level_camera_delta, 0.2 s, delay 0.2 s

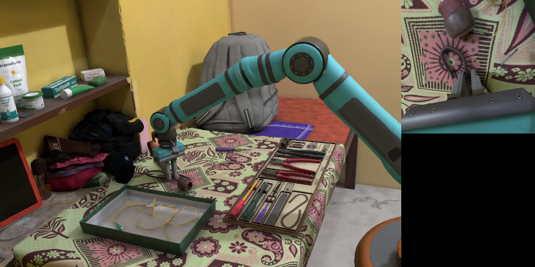R -169 704 1400, 0 100 0, -81 0 -59, 15. Base. Camera 725, -3 36 93, 100 8 0

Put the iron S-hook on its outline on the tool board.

R500500500500500500485 B500500500
